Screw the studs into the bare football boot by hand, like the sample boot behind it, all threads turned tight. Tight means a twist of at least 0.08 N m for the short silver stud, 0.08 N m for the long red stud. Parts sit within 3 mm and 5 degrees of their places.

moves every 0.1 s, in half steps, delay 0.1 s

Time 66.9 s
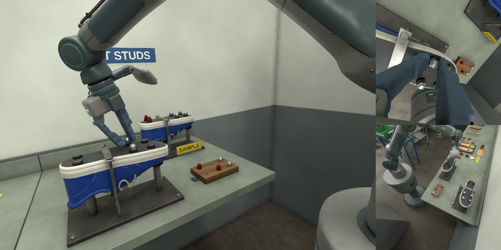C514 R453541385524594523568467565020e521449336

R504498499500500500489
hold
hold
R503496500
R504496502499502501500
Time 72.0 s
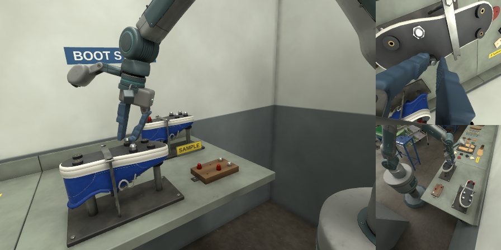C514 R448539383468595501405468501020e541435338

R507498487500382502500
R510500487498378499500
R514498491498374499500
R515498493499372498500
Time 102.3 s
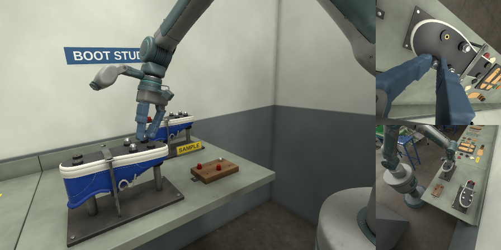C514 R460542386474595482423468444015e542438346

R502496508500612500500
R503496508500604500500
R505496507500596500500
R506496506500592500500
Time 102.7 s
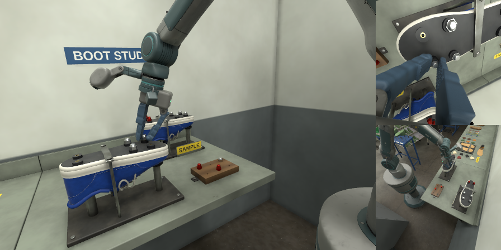C514 R460542388469595506406468513015e547433339

R507496505500590502500
R508496504499588503500
R509496504498588501500
R510496503500592500500
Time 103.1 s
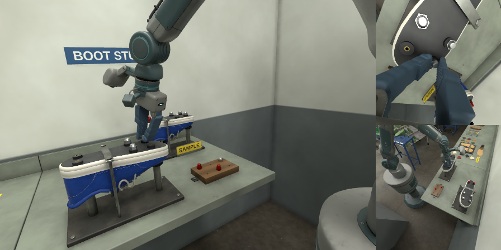C514 R461542390477595523432468566015e546432334

R511496503500598500500
R509496501502586501510
R507496499499550502505
R504498499499516502500
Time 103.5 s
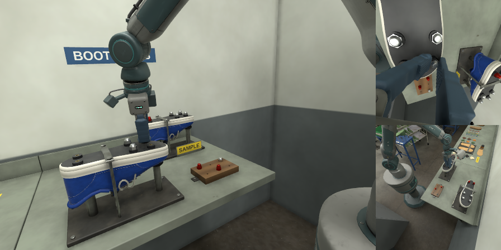C514 R462541391495594533483467593022e540434333

hold
R502498498
hold
hold
R500492500500480500500
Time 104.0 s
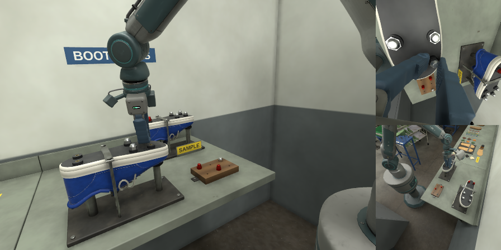C514 R462542391495594533485467593020e540434333

R496486501500458500500
R494484498500432500500
R495488496500414500500
R496490495499406502500
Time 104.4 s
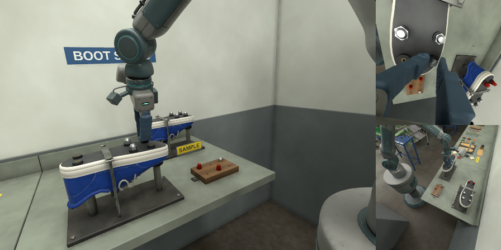C514 R461540390486595529454467583020e543433333

R496494495499408502500
R496496493499410501500
R498498489500408500500
R500496491500406500500
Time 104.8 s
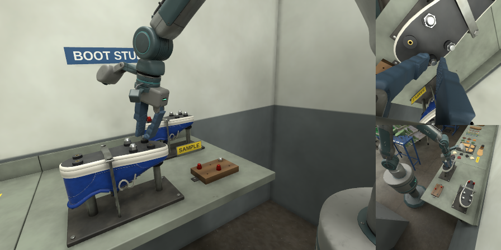C514 R460539389471595514413468539020e547431335

R501498489498404501500
R503498488498396500500
R505498488498388500500
R507498487500380500500
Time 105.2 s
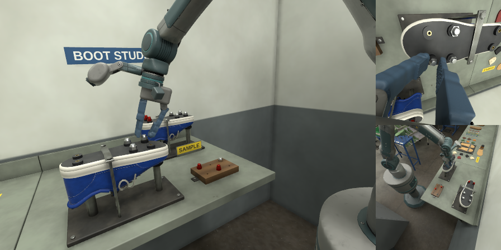C514 R460539387470595492409469473020e546433340

R510498489497376501500
R511498489497374500500
R515498493499374498500
R517500494500374500500
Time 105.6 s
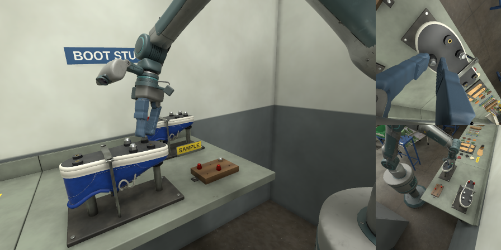C514 R461539385487595471462468413020e539440348

R516498498500374500500
R516498502500374498500
R516498503500374498500
R513498506501374498500
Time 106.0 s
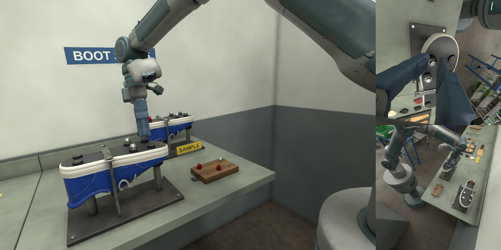C514 R464539385515595472544468416020e529448351

R511498509501374498500
R509498511502374499500
R506498513500374500500
R503498514500376500500
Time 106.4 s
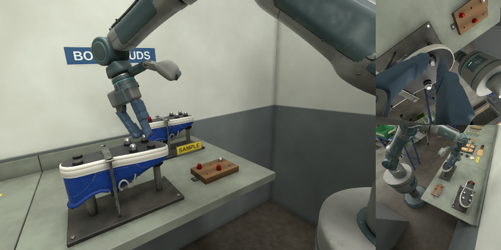C514 R466539387532594494593467482020e524451347

R500502514502378500500
R498508510502398500500
R498510505502428501500
R501508503502462501500
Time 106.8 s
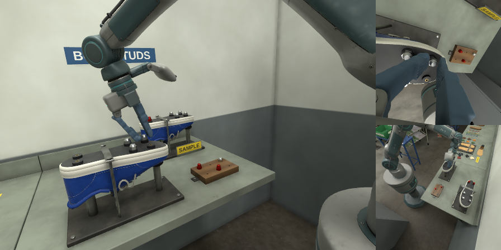C514 R465540390528594518578467553020e526445340

hold
R501498499
hold
R503496500500500500489
